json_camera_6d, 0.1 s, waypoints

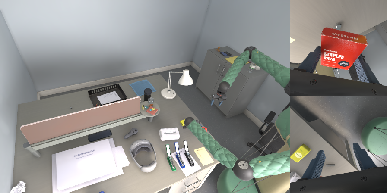R 648 71 1654, -8 73 68, 99 12 -1, 62. L 485 299 1575, 61 44 66, 24 -89 38, 70. Base. Camera 1345, 7 -73 -68
{"right": {"position": [0.648, 0.071, 1.654], "rotation": [0.092, -0.669, 0.737, 0.993, 0.120, -0.015], "gripper": 0.062}, "left": {"position": [0.485, 0.299, 1.575], "rotation": [-0.753, 0.073, 0.653, 0.240, -0.895, 0.377], "gripper": 0.070}, "base": [0.000, 0.000, 0.000]}

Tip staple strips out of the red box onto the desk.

{"right": {"position": [0.649, 0.071, 1.655], "rotation": [0.092, -0.668, 0.738, 0.993, 0.120, -0.014], "gripper": 0.062}, "left": {"position": [0.513, 0.313, 1.558], "rotation": [-0.579, 0.086, 0.811, 0.135, -0.971, 0.199], "gripper": 0.065}, "base": [0.000, 0.000, 0.000]}
